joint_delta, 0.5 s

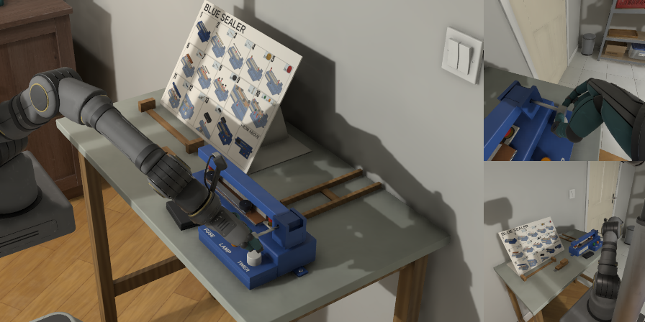R joints 61 43 -14 65 48 42 12, 372 -542 90, 66 21 -72, 2 -97 -26, 6, tips 15 25 91, 15 50 92, 5 38 52. Torso joints 417. Base. Camera -274 -1526 1018, 45 71 -54, 85 -53 0

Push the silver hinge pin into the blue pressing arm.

R496504499494498499507494t501508497i502492496m500500500 B500500500
